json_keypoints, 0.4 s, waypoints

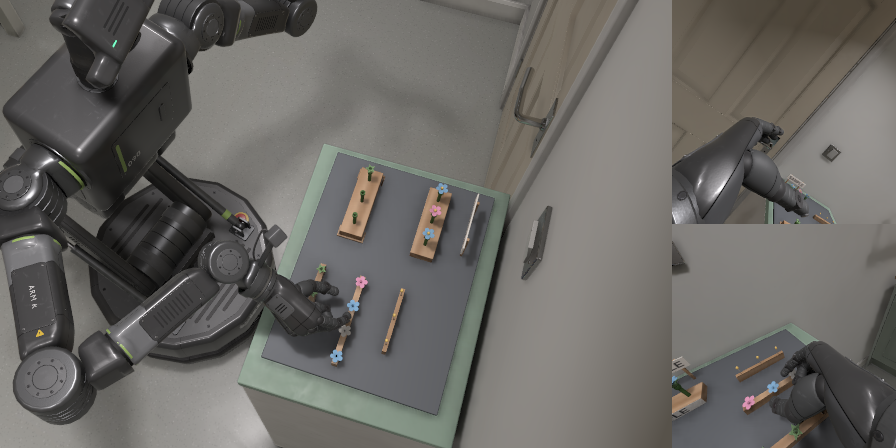R 563 -70 62, 42 61 -68, 84 -54 2, 20, tips 15 22 125, 15 71 125, 6 44 75, -10 40 66, -21 39 59. L 285 396 291, 69 -72 -9, -72 -67 -21, 96, tips 15 12 123, 21 -106 124, 4 -106 125, -13 -107 122, -28 -104 102. Base. Camera 745 -391 1240, -21 35 -92, 85 53 1
{"right": {"points": [513.7, -143.1, 142.8, 546.7, -59.1, 61.2, 580.3, -80.8, 62.2], "thumb": [15.0, 22.4, 124.5], "index": [15.5, 71.2, 125.3], "middle": [6.5, 43.5, 74.5], "ring": [-9.7, 39.9, 65.9], "little": [-21.3, 39.0, 59.1]}, "left": {"points": [202.1, 481.6, 301.8, 243.7, 357.1, 278.9, 326.7, 434.3, 303.4], "thumb": [15.0, 12.0, 123.1], "index": [21.1, -105.6, 124.2], "middle": [4.0, -106.2, 125.3], "ring": [-12.6, -106.9, 121.5], "little": [-28.2, -104.4, 102.2]}, "base": [0.0, 0.0, 0.000]}

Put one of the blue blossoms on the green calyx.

{"right": {"points": [517.0, -149.3, 142.2, 550.4, -66.0, 60.1, 583.8, -87.7, 61.3], "thumb": [15.2, 22.0, 124.5], "index": [15.4, 71.3, 125.2], "middle": [6.5, 43.5, 74.6], "ring": [-9.8, 40.0, 65.3], "little": [-20.4, 39.0, 59.0]}, "left": {"points": [202.1, 482.0, 301.5, 243.7, 357.5, 278.5, 326.7, 434.7, 303.1]}, "base": [0.0, -0.1, 0.000]}
